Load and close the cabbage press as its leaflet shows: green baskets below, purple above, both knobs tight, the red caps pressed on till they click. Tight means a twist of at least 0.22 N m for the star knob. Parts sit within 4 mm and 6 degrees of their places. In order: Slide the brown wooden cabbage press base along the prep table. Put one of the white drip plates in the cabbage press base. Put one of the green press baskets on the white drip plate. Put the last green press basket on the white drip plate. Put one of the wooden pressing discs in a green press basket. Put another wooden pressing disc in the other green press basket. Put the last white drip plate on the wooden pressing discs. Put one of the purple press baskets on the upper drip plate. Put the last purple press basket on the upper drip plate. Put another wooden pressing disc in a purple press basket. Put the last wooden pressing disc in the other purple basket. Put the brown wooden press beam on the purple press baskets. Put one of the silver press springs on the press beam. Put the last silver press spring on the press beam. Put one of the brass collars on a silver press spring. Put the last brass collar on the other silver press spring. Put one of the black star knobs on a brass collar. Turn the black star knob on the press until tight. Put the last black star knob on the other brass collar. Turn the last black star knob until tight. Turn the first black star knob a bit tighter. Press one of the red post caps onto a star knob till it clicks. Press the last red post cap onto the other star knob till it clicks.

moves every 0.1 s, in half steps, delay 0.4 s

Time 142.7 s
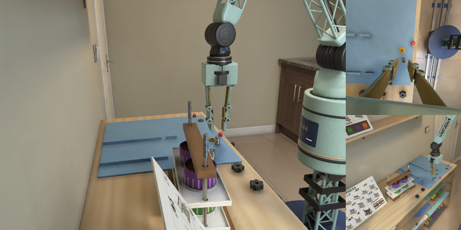C519 R536599509500600499600500509035e586409530

R500536500
R500532502
R500526500
R500514500
hold
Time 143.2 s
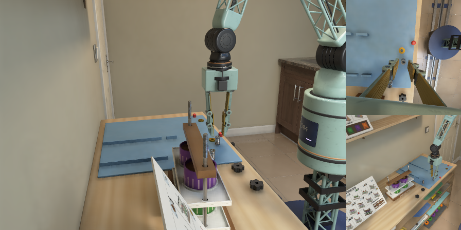C519 R536605509500600501600500509035e582413527

R500498500
hold
R500500500500500500475
hold
hold
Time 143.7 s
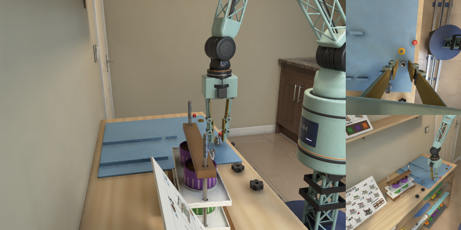C519 R537610509500600501600500509035e578416525

hold
hold
hold
hold
hold
R500482498
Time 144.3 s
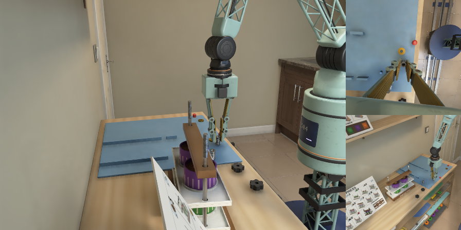C519 R537610509500600501600500508019e578416525

R498464494
R496448474
R490444449
R487444427502500498500
R482450415
R480452408
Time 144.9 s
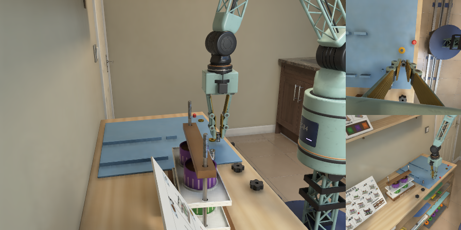C519 R536605508500600500600500508018e581414526

R480452408
R480452408
R482454411
R482452411
R482452409
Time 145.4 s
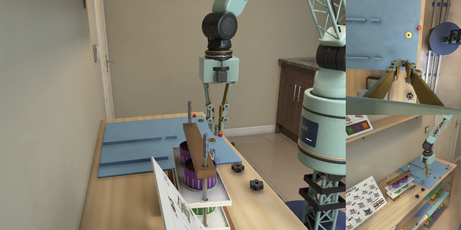C519 R532590486500600502600500508018e591409519

R480452408
R480454410
R482454411
R482452411
R480452410
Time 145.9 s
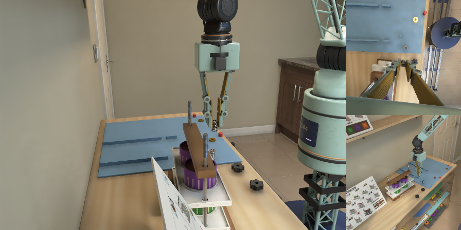C519 R527576462500600502600500508018e596409510

R480454408
R480456406
R482456409
R482458409
R482460407
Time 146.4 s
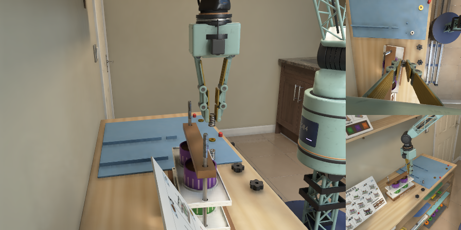C519 R521562437500600502600500508018e597413501

R483464405
R483466405
R483468405
R484472409
R487480423
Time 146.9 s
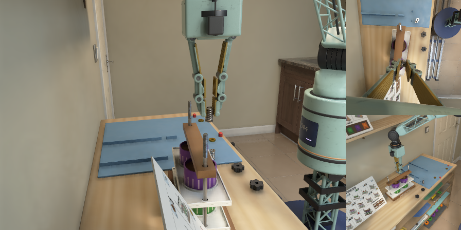C519 R516549412500600502600499508018e595421488

R490492439
R494508466
R497522484
hold
R500506498
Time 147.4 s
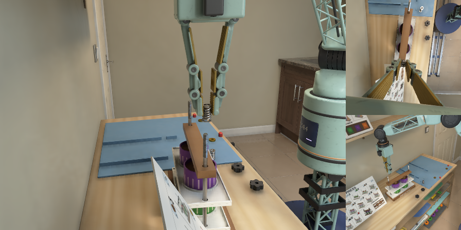C519 R513541388500600502600499508018e591435474

hold
hold
hold
R498504500
R498508502
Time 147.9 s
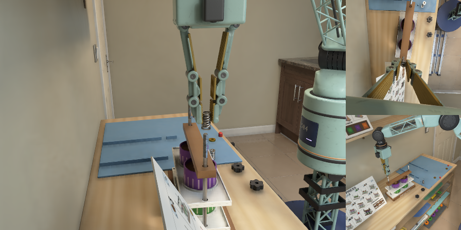C519 R512544385500600501600500508018e590439471

R498512502
R500512500
R500512498
R500510500
hold
hold
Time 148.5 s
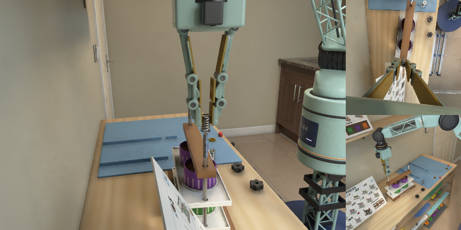C519 R512546385500600501600500508018e590439471

hold
R500516500
R500532500
R500550500
R500556500
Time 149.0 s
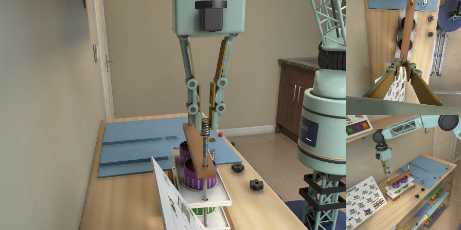C519 R512548385500600501600500508018e589440470

R500554500
R500542500
R500528500
R500520500498500500515
R500510500498500500513
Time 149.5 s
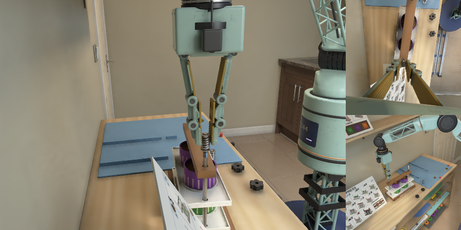C519 R512558385500600501600500508018e588442469

R500502500
hold
hold
hold
hold
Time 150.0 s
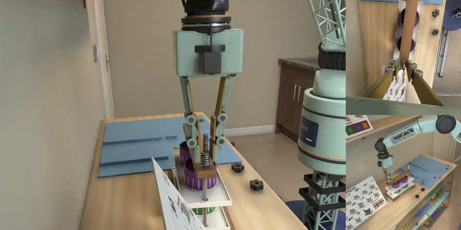C519 R512565385500600501600500508030e587444468

hold
R500482500
R500458500500500500504
R500430500
R500418502
R503432514500496500500
R508460529500488500500
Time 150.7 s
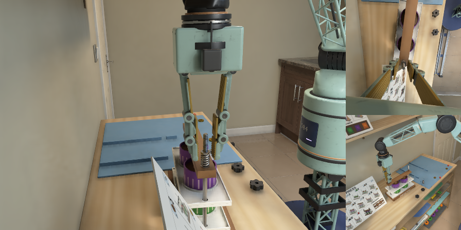C519 R512563385500600500600500508032e587443468

R518496555502480498500
R525520578502472498500
R528534592500466498500
R529536596500466498500
R527538596502466500500
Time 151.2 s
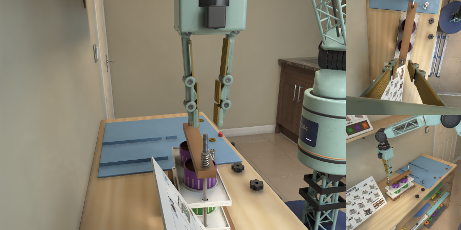C519 R513547390499600500599501515036e591435474

R524540594502466500500
R522544594502468498500
R518546593502470498500
R515548595504470498500
R513548595504472498500
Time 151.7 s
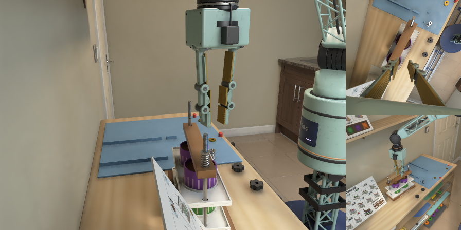C519 R521557415499600499589501545036e597420488

R512552591502472498500
R510554591502474498500
R506554591504476500500
R504558590504476500500
R504558588502476500500
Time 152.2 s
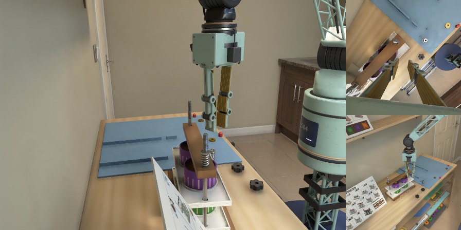C519 R525571441500600499572501569036e597413500

R502558588502476500500
R500554582504478500500
R503550570504482500500
R503542542502490500500
R501532518502496500500
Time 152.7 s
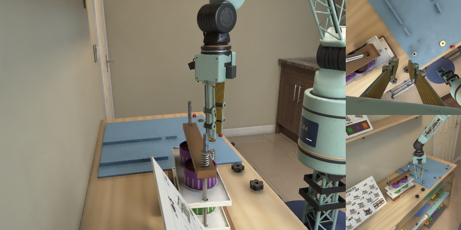C519 R527587466500600498553501585036e592412509

R500518504
hold
hold
hold
hold
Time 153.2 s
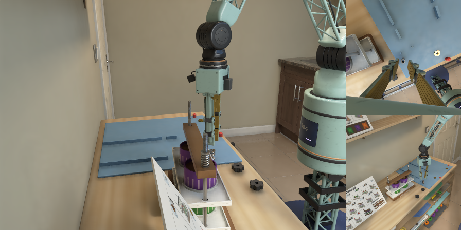C519 R527599479500600499542501591036e585416513

R502518498502500500500
R502534496
R502542496
R502538498
R500534498500498502500
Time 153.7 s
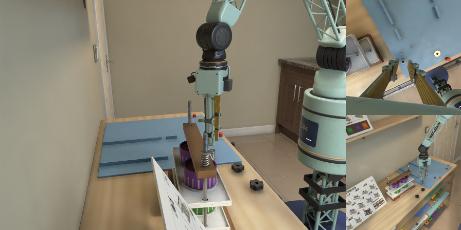C519 R527599479500600500543500590036e584416513

R500526500
R502512500
R500504500
hold
hold
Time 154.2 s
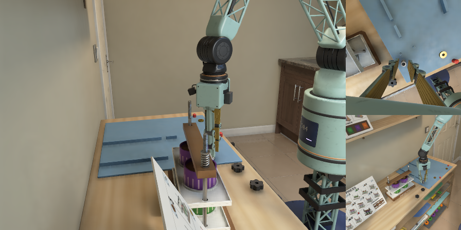C519 R528609479500600501542499591036e579422508

R498498500500500500474
hold
R500500500
hold
hold
hold
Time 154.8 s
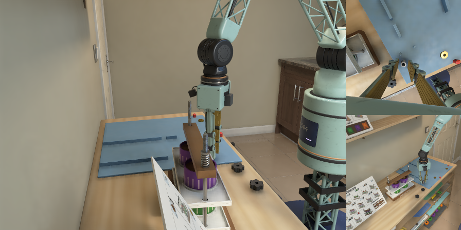C519 R528610479500600501542500591036e578423508

hold
hold
R500482500
R498460498
R495430490
R487414479
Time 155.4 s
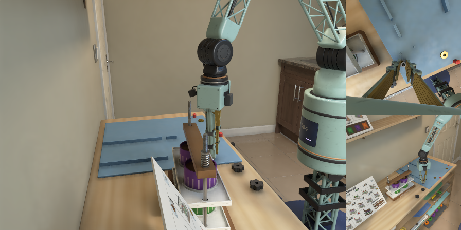C519 R528610479500600501542500591018e578423508

R482404471502500498500
R476406464
R475406462
R475404462
R475406460
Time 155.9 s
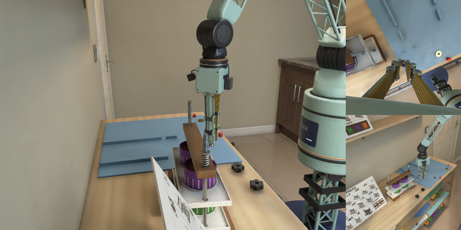C519 R526594475499600500542500591018e586415511

R475408460
R473408458
R471410456
R467416452
R463424449
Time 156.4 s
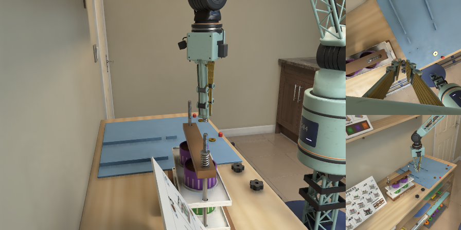C519 R519567465499600501542499591018e596408514

R465448451
R469474458
R478502470
R489520487
R496518496
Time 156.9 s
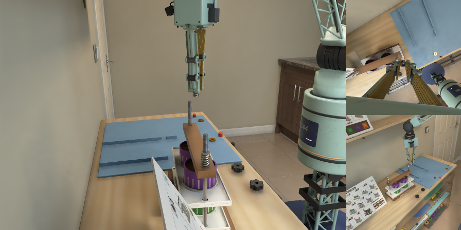C519 R511544452500600501542499591018e598407512

hold
hold
hold
hold
R498504500
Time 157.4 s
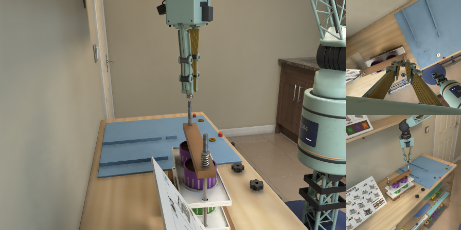C519 R507544447500600501542499591018e595411508

R498510500500502500500
R498512500
R500512502
R500510502
R500510500
hold
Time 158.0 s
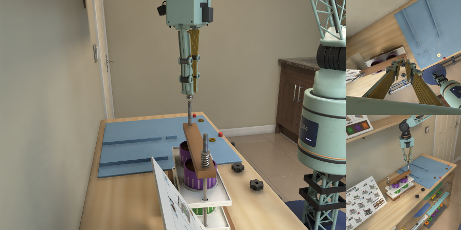C519 R507545447500600501542499591018e594411508

hold
R500500500
hold
R500502500
R500514500
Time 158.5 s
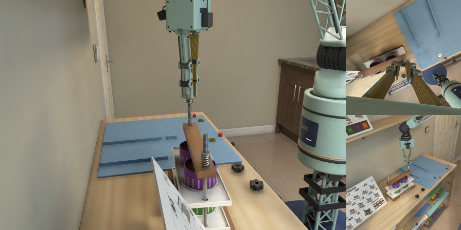C519 R506548447500600501543499590018e594412508

R500530500
R500548500
R500558500
R500554500
R500544500
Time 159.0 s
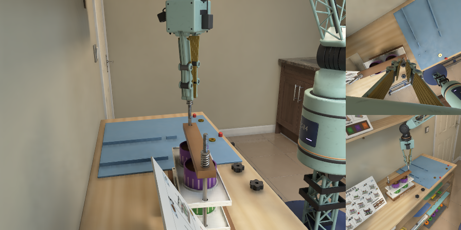C519 R506550447500600501543499590018e593412508

R500528500
R500518500500500500515
R500508500500500500513
R500504500
hold
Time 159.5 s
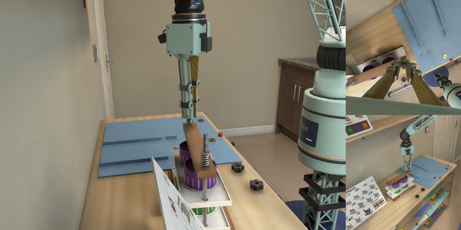C519 R506564447500600501543499590018e589417504

hold
hold
hold
hold
R500480500
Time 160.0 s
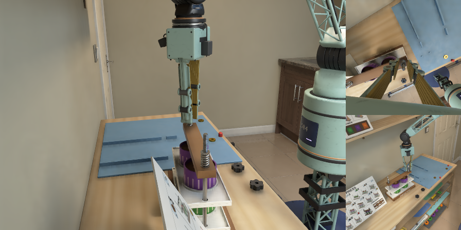C519 R506566447500600501543499590032e588418504

R500458500500500500510
R500428500
R500414502
R507426517
R514452533
R522492558
R529522578
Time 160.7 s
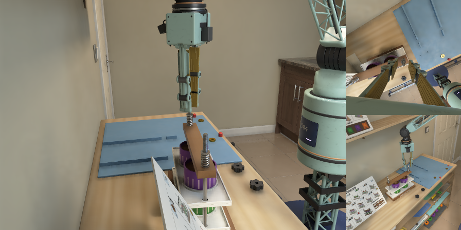C519 R506554447499600501543499590042e591414506

R532546586
R532558584
R529564578
R527566576
R527568576
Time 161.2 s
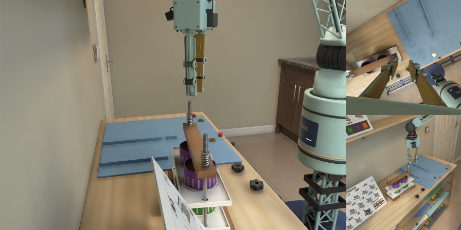C519 R512550462499600500543500590042e598406515

R527568576
R527570574
R527570576
R525570576
R525570574
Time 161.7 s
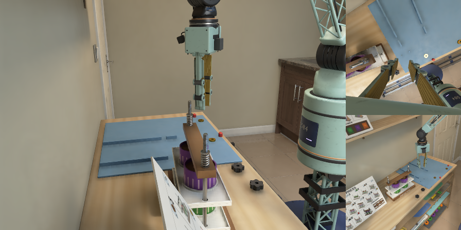C519 R520568484500600500542500591042e598404524

R527570574500500500500
R525572574
R523564570
R520560558
R514548535
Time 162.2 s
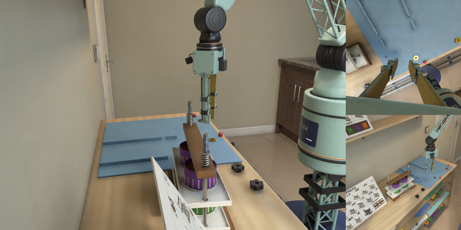C519 R527588504500600500542500591042e591406530

R505534514
R502518502
R500504500
hold
hold
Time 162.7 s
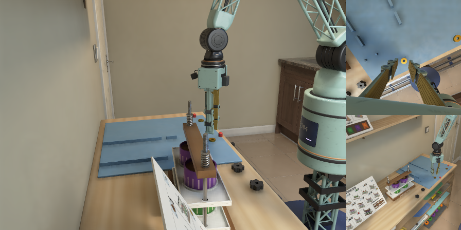C519 R532605519500600499543501591042e580412535

hold
R500510500
R500522500
R500530498
R500530498
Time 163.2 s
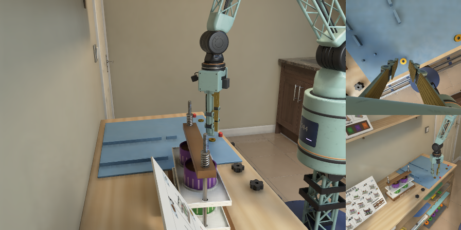C519 R532606519500600500542500591042e578413534

R500524500
R500518502
hold
R500504500
hold
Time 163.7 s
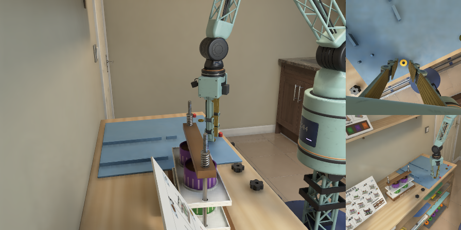C519 R532612519500600500542500591042e574417533

hold
R500502500500500500490
R500502500500500500490
R500502500500500500490
R500500500500500500485
hold
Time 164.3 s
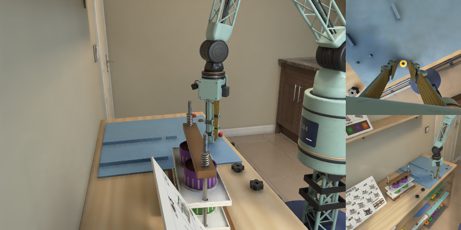C519 R532614519500600500542500591042e572419532

hold
hold
hold
R500482498
R499460492
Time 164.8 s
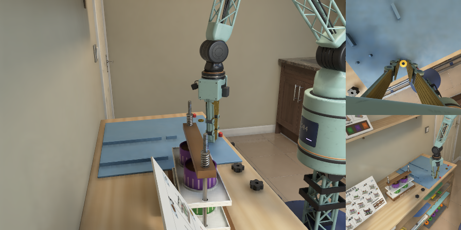C519 R532614519500600500542500591027e572419532

R496446468
R492444439
R492448419
R488450409
R487452403
R489452403
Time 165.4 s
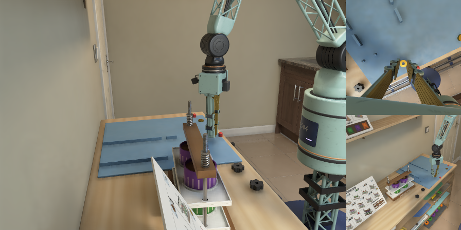C519 R532607516499600500543501590027e578414532

R489452403
R489454403
R489452401
R489452401
R487452403
